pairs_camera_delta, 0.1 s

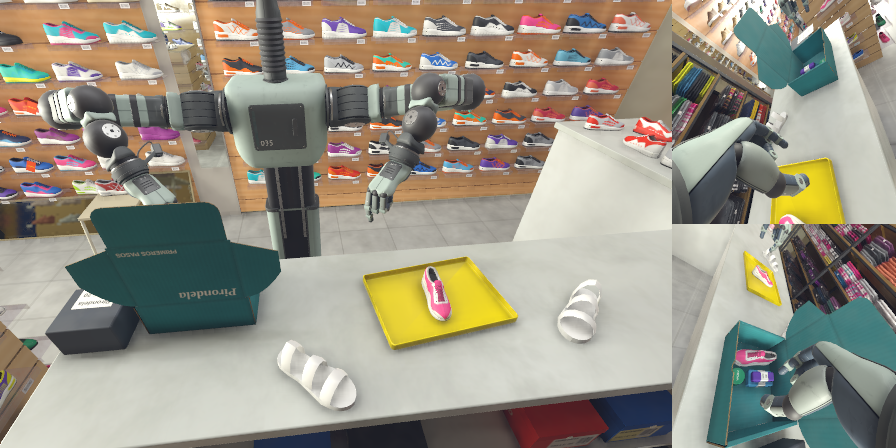R -347 3 678, 2 80 60, 83 32 -45, 21, tips 13 16 104, 12 63 106, 5 36 62, -8 34 56. L 96 -26 709, 1 81 59, 70 -43 57, 27, tips 12 -12 104, 13 -67 105, 5 -37 62, -9 -34 55. Base. Camera 586, -1 -81 -59

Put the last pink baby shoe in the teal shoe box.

R: position x=+2 y=+0 z=+0 rotation rx=+0.0 ry=-0.1 rz=+0.1 grip=-1 thumb thumb_x=+0 thumb_y=+0 thumb_z=+0 index index_x=+0 index_y=+0 index_z=+0 middle middle_x=+0 middle_y=+0 middle_z=+0 ring ring_x=+0 ring_y=+0 ring_z=+0 | L: position x=+2 y=+0 z=+0 rotation rx=+0.0 ry=-0.1 rz=+0.1 grip=-1 thumb thumb_x=+0 thumb_y=+0 thumb_z=+0 index index_x=+0 index_y=-1 index_z=+0 middle middle_x=+0 middle_y=+0 middle_z=+0 ring ring_x=+0 ring_y=+0 ring_z=-1 | base forward=+7 left=+58 turn_left=+0.1
